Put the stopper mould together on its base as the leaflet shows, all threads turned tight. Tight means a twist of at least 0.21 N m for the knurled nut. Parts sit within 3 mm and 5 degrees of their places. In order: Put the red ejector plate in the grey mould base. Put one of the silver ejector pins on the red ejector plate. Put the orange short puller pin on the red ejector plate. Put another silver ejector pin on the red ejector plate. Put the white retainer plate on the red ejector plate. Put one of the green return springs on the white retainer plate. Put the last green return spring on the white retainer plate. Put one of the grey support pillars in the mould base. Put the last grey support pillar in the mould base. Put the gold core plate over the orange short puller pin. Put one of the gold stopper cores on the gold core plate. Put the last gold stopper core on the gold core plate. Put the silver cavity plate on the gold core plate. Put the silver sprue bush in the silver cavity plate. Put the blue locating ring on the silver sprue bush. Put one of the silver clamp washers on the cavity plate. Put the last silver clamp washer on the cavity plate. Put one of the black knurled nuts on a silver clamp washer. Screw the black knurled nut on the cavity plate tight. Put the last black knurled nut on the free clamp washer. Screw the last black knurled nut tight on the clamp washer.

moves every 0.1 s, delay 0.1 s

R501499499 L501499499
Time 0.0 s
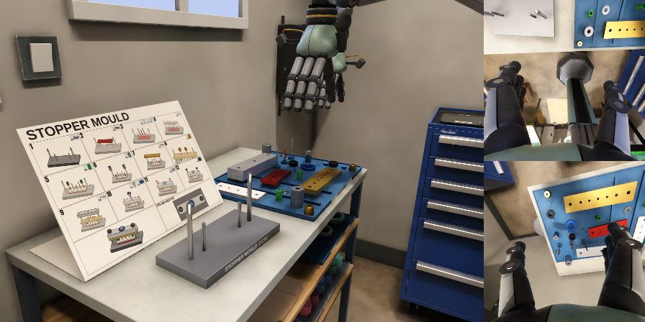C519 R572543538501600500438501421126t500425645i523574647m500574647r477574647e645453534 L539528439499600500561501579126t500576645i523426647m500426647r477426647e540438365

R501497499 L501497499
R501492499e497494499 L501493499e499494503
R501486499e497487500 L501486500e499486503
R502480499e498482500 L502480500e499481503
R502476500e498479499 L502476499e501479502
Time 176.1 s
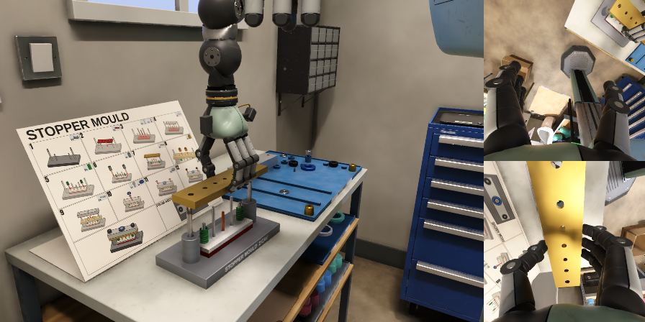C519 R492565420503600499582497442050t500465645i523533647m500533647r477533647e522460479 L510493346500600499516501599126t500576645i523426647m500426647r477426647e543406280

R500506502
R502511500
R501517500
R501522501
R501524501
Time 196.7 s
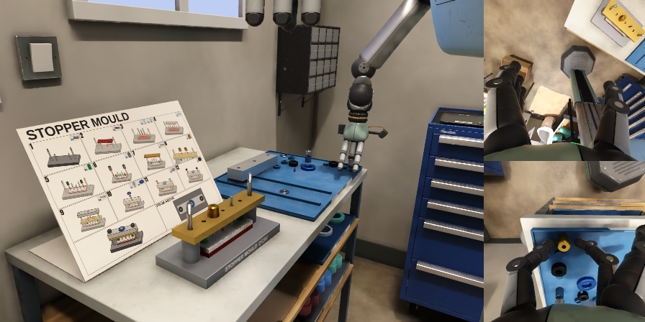C519 R594597537498600495457494410029t500476645i523602629m500522646r477603629e636461533 L510493347500600499516501599126t500576645i523426647m500426647r477426647e543406280

Rt500505500m500495500
Rt500505500m500495500
Rt500505500m500495500
Rt500499500m500495500
Rt500502499i500499501m500496499
Rt500506498i500497503m500492497r500497503
Rt500508497i500494505m500491496r500494505
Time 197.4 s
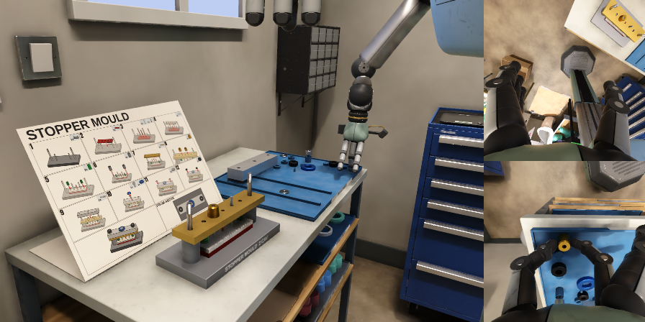C519 R594597537498600495457494410018t500480645i523602629m500516647r477603629e636461533 L511493347500600499516501599126t500576645i523426647m500426647r477426647e543406280

Ri500494505m500491496r500494505
Ri500494505r500494505
Rt500507498i500494505r500494505
Ri500493505m500490497r500494505
Ri500493504r500494504
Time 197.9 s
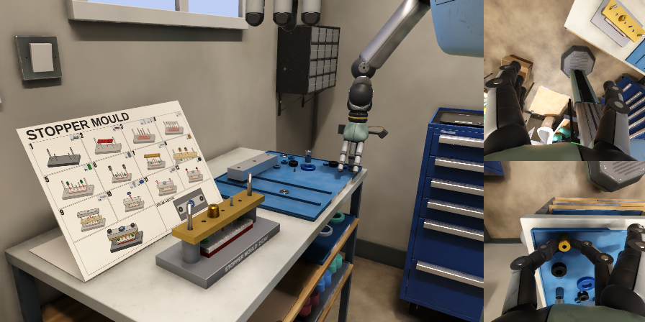C519 R594597537498600495457494410017t500482645i523594637m500516646r477594637e636461533 L511493347500600499516501599126t500576645i523426647m500426647r477426647e543406280

R501498499i500493504
R501492499i500493504r500497502e502495500
R500483498i500493504r500496502e508491498
R498470496500499500500i500493504r500496502
R493460493500497501500
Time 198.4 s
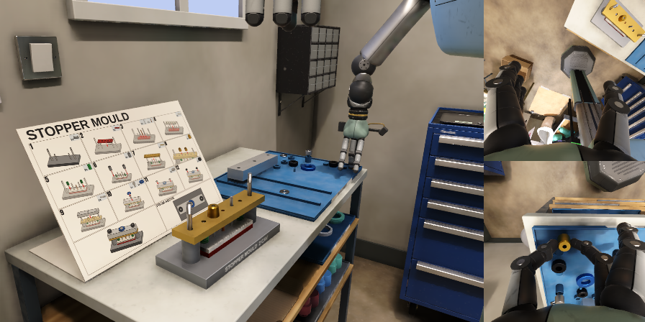C519 R594592537498600494457494410017t500482645i523583643m500516647r477586641e640458531 L510493347500600499516501599126t500576645i523426647m500426647r477426647e543406280

R483461485500494500500i500497501r500496502
R472466477501491500500
R462477470501488500500i500498500m500490496r500496502
R458487467501486500500
R457492466501486500500r500497501
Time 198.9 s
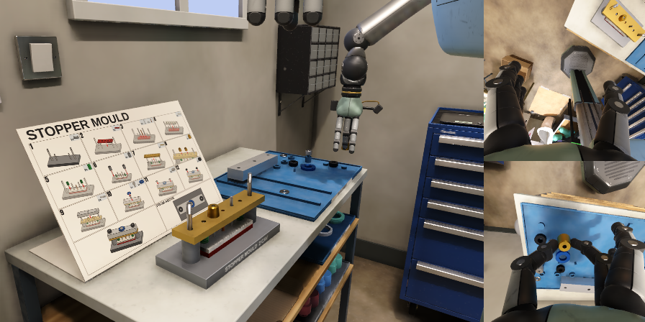C519 R580575526498600495473495404017t500482645i523577645m500516647r477581644e637456533 L511493347500600499516501599126t500576645i523426647m500426647r477426647e543406280

R457492465501486500500
R458492466501486500500r500497501
R458491465501485500500
R458491464501485500500
R458492463501486500500
